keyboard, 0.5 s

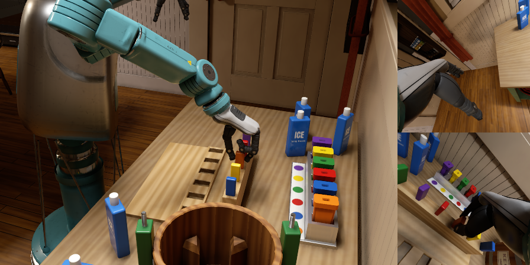R 105 506 809, 0 100 0, 97 0 -25, 11, tips 15 26 124, 15 61 125, 6 43 74. L -102 325 1483, 0 100 0, -96 0 -29, 96, tips 15 12 123, 21 -106 124, 4 -106 125. Base. Camera 628, 0 48 88, 100 0 0

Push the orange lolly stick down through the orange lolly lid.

R> r22 x11 thumb 1 14 -4 index 2 -12 -4 middle 0 0 -6
